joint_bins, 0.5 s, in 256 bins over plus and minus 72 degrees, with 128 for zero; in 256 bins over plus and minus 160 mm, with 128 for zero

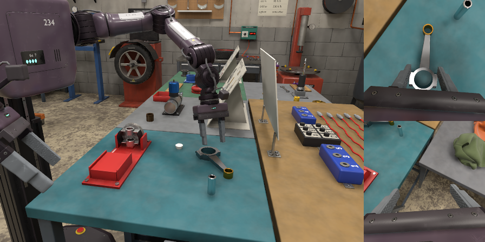R joints 1 72 11 129 -72 -8 -107, 461 -263 202, 51 35 -79, 72 -68 16, 110. L joints 103 48 -124 88 -45 10 -89, 588 243 76, 25 -23 -94, -68 -74 0, 56. Torso joints 740. Base. Camera 838 -504 438, -42 84 -35, 89 45 1

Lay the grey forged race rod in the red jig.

128 128 128 128 128 128 128 255 121 123 128 122 133 127 127 119 128 128 128 128
